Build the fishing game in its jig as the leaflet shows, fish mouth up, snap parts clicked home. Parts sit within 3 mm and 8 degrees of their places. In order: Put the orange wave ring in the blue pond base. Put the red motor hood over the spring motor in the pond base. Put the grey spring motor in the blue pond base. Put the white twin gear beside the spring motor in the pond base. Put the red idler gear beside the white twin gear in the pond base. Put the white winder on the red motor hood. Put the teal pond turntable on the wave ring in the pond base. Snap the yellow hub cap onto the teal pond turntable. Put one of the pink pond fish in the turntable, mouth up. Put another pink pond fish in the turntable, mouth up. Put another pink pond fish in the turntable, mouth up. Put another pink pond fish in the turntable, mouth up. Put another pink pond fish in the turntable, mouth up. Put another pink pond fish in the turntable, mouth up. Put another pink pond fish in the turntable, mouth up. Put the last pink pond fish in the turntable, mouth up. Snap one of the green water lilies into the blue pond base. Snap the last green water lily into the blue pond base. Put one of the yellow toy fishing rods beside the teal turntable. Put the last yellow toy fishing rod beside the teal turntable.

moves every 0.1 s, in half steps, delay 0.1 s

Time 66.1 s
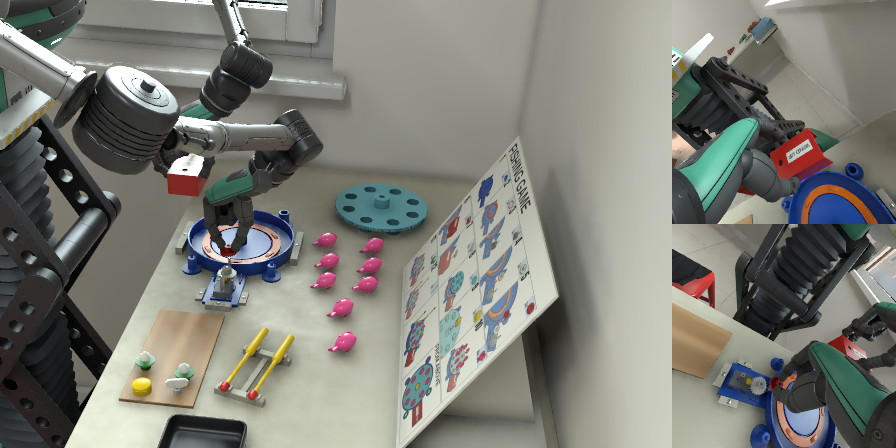C530 R468675527501600501404500527001t515536624i516560625m507544565r490541558l478541552e446595463 L445658557499600498599501490047t514484624i524423625m507423626r490457556l478458551e445588627

R500514500
R501510499
R501506499
R500504497
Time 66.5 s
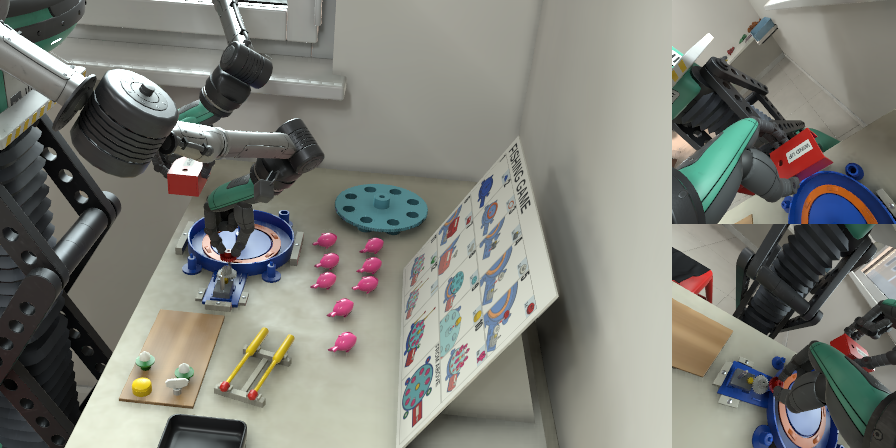C530 R468677527499600503404499527001t515537624i516560625m507544565r490541558l478541552e446597464 L445658557499600498599501490047t514484624i524423625m506423626r490457556l478458551e445588627

R501504499
R503504500 Lt503477496
R501504501
R500504503
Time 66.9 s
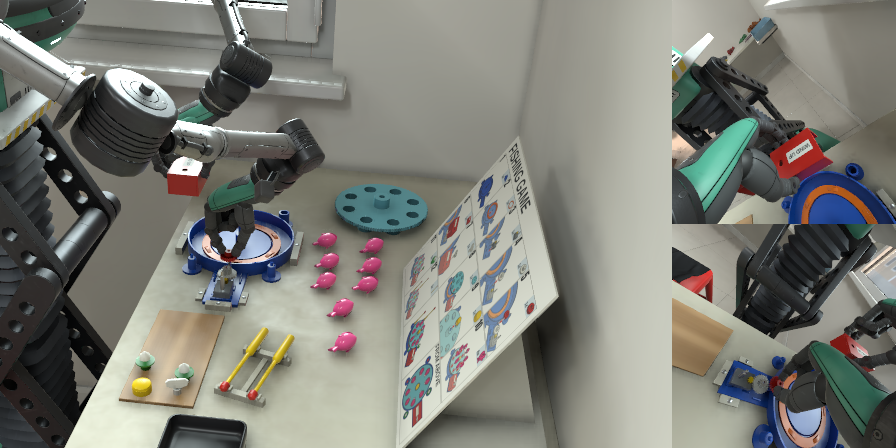C530 R468677527499600503404499527000t515537624i516560625m507544565r490541558l478541552e446597464 L445658557499600498599501490047t515485624i524423625m506423626r490457556l478458551e445588627

hold
R497504500
hold
R497502497
